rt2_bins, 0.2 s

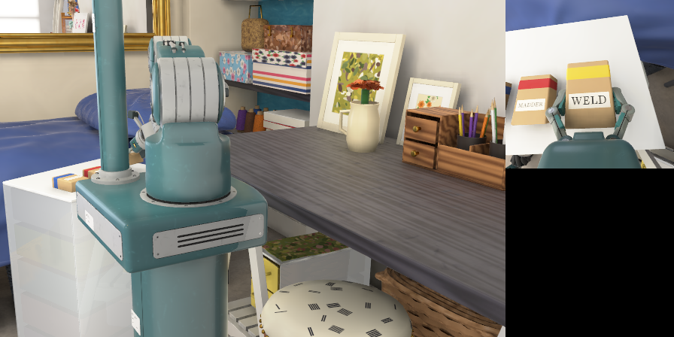R 169 776 724, -33 72 -61, 92 39 -4, 58. Base. Camera -381 -885 1126, 50 83 -25, 86 -51 1

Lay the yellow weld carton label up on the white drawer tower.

0 128 130 110 129 128 129 78 128 128 128
